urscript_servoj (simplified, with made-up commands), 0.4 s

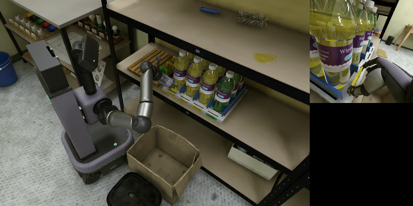R joints 154 65 70 117 82 106 -55, 439 -257 678, 54 18 -82, 26 -96 -4, 39, tips 13 4 105, 12 75 106, 5 38 54, -8 35 48. Torso joints 197. Base. Camera -167 -947 1521, 39 55 -74, 82 -58 0
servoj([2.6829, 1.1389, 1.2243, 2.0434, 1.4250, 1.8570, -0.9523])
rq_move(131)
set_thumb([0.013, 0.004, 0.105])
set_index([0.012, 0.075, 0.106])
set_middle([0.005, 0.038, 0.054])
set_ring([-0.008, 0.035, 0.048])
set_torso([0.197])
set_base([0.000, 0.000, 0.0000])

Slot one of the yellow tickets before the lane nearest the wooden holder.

servoj([2.6765, 1.1515, 1.2259, 2.0401, 1.4431, 1.8437, -0.9501])
rq_move(180)
set_thumb([0.013, 0.011, 0.105])
set_index([0.013, 0.070, 0.106])
set_ring([-0.008, 0.036, 0.048])
set_base([0.000, 0.000, -0.0004])
